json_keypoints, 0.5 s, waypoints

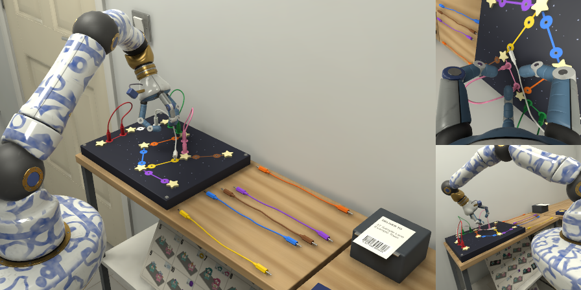R 546 145 101, -4 -56 -83, 18 81 -56, 40, tips 0 -28 132, 24 14 133, -24 14 132. Base. Camera -247 -901 788, 59 63 -50, 72 -69 -2
{"arm": {"points": [550.9, 212.5, 200.2, 540.7, 120.8, 117.9, 551.3, 169.0, 84.4], "thumb": [0.0, -28.0, 132.3], "index": [24.0, 14.1, 132.8], "middle": [-23.9, 14.0, 132.5]}, "base": [0.0, 0.0, 0.000]}

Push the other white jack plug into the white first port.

{"arm": {"points": [550.0, 205.0, 179.9, 541.5, 112.2, 98.6, 545.1, 161.4, 64.3], "thumb": [0.0, -27.9, 132.3], "index": [24.7, 14.2, 132.9], "middle": [-24.2, 14.2, 132.8]}, "base": [0.1, 0.1, 0.000]}
